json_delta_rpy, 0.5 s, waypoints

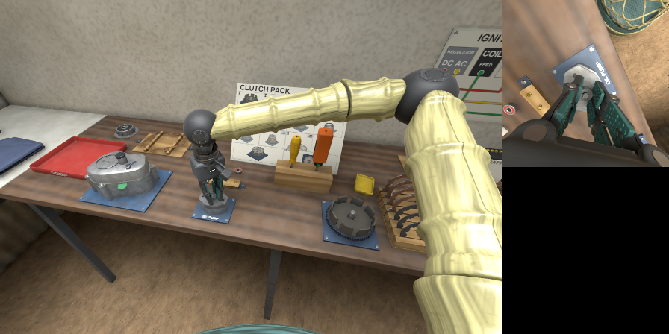R 596 59 71, 0 1 -100, -43 90 1, 18. Base. Camera 134 -9 571, 75 -8 -65, -11 -99 0

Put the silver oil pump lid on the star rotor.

{"arm": {"position": {"x": -0.1, "y": 0.4, "z": -12.7}, "rotation": {"roll": 0.0, "pitch": -0.1, "yaw": 0.0}, "grip": 0.08}, "base": {"forward": 0.2, "left": 0.0, "turn_left": 0.0}}
